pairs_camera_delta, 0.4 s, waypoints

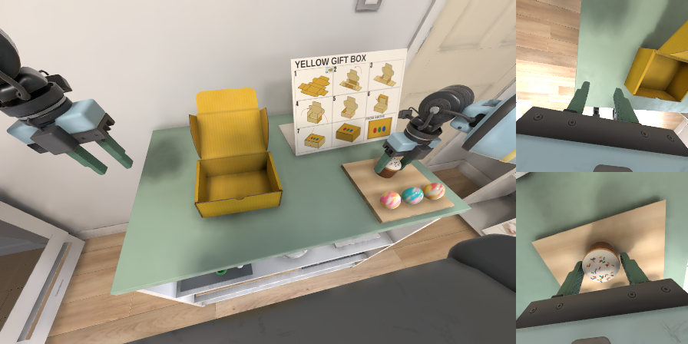R 409 -15 549, -1 64 77, 99 -11 11, 65. L -296 -15 361, 14 61 78, 97 -24 1, 44. Base. Head -12 50. Camera 453, 0 -64 -77

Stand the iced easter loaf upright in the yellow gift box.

R: position x=+0 y=+4 z=+5 rotation rx=+0.4 ry=-0.3 rz=-0.4 grip=+1 | L: position x=+0 y=-1 z=+0 | base forward=+1 left=-1 turn_left=+0.0 | head pan=-0.2 tilt=-0.1
